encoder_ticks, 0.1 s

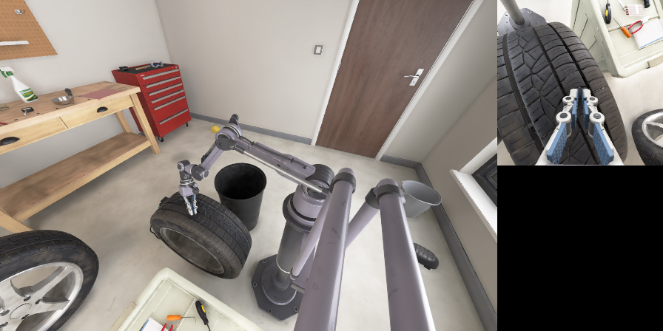R joints 1 76 143 22 107 23, 509 77 674, -29 37 -88, 40 89 24, 6. Camera 36 403 1396, 33 -69 -64, -90 -43 0
2059,2918,3672,2302,3266,2315,6

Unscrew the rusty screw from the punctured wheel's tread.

2049,2942,3659,2267,3277,2258,0
